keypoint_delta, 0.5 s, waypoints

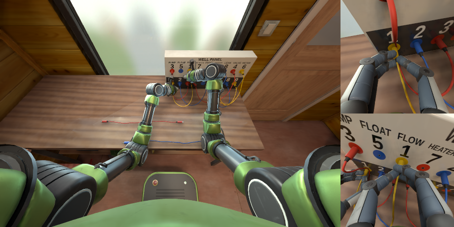R 124 466 619, -7 54 84, 93 -26 25, 0, tips 0 -4 144, 12 0 144, -12 9 147. L 14 570 619, 13 53 84, 96 14 -24, 0, tips 0 7 144, 12 -10 146, -12 -6 146. Base. Head 0 56. Camera 639, 0 83 56, 100 0 0

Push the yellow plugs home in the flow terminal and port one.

R500500502495500499504498501t500518490i500488494m500482491 L500501511507499500499498502t500480489i500518492m500516492 B500500500
